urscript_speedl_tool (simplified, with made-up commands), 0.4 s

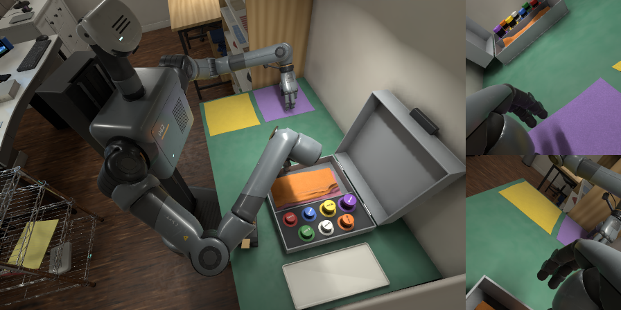R 85 706 468, 0 100 0, -21 0 98, 56, tips 17 11 124, 27 83 125, 6 83 125, -13 40 67. L 155 790 882, -1 100 5, -22 -5 97, 80, tips 17 2 124, 28 -95 125, 6 -94 125, -13 -40 67. Base. Camera 1599, -11 80 59, 99 13 0

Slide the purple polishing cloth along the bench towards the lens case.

right: speedl(in_tool([0.000, 0.000, 0.000, 0.00, 0.00, 0.00]), a=5)
right: rq_move(107)
right: set_thumb([0.000, 0.000, 0.000])
right: set_index([0.000, 0.000, 0.000])
right: set_middle([0.000, 0.000, 0.000])
right: set_ring([0.000, 0.000, 0.000])
left: speedl(in_tool([-0.003, 0.009, 0.058, 0.00, 0.00, 0.00]), a=5)
left: rq_move(43)
left: set_thumb([0.000, 0.000, 0.000])
left: set_index([0.000, 0.000, 0.000])
left: set_middle([0.000, 0.000, 0.000])
left: set_ring([0.000, 0.000, 0.000])
set_base([0.000, 0.000, 0.000])
